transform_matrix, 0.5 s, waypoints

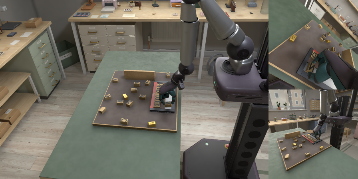R 377 58 65, -14 0 -99, 99 1 -14, 18, tips 15 24 124, 15 70 125, 6 45 63, -10 43 56, -22 42 51. Base. Camera 336 1000 901, 18 -77 -62, -98 -18 -7
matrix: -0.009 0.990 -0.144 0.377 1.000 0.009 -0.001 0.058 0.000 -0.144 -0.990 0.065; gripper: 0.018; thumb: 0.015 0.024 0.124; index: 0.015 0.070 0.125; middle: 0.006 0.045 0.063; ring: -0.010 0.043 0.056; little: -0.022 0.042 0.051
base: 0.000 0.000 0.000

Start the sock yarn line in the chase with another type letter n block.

matrix: -0.012 0.990 -0.141 0.380 1.000 0.013 0.005 0.060 0.007 -0.141 -0.990 0.059; gripper: 0.003; thumb: 0.016 0.037 0.121; index: 0.017 0.056 0.122; ring: -0.010 0.042 0.056; little: -0.021 0.041 0.052
base: 0.000 -0.001 0.000
